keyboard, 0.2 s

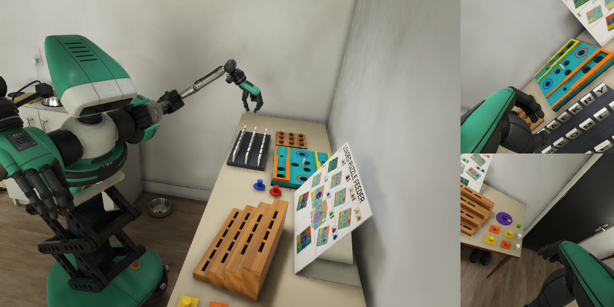R -327 388 492, 0 100 0, 86 0 -51, 96, tips 15 -12 123, 21 106 124, 4 106 125, -13 107 122, -28 104 102. L 138 529 1401, 8 99 7, -97 6 23, 20, tips 15 -29 124, 23 -64 125, 6 -64 125, -10 -40 66, -21 -39 60. Base. Camera 755, 3 48 87, 100 -7 0

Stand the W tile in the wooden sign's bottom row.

L> d15 f29 w35 q1 l1 x1
